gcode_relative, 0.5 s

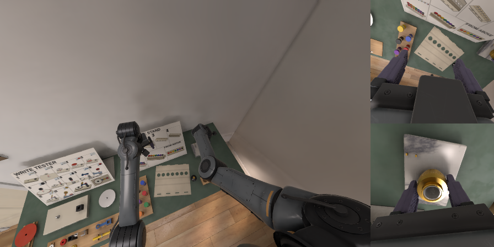R 495 -375 882, 0 -1 -100, -99 -12 0, 56. L 561 14 1157, 0 0 -100, 0 -100 0, 94. Base. Camera 221 -39 1791, 48 -31 -82, -54 -84 0

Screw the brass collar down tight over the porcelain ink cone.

T1 G91 G1 X0.4 Y0.5 Z0.4 A0.0 B-0.1 C-0.8 S67.9
